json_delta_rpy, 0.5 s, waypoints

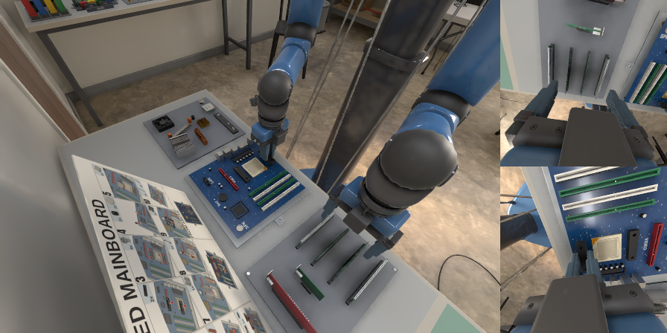R 342 -43 47, -1 0 -100, 100 0 -1, 15. L 399 262 126, 0 0 -100, 0 -100 0, 94. Base. Camera 675 271 556, -40 -47 -78, -78 62 3

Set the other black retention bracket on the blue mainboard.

{"right": {"position": {"x": 0.0, "y": 0.0, "z": -6.0}, "rotation": {"roll": 0.0, "pitch": -0.1, "yaw": -0.1}, "grip": 0.10}, "left": {"position": {"x": -0.9, "y": -0.2, "z": 0.5}}, "base": {"forward": -0.6, "left": -0.1, "turn_left": 0.0}}
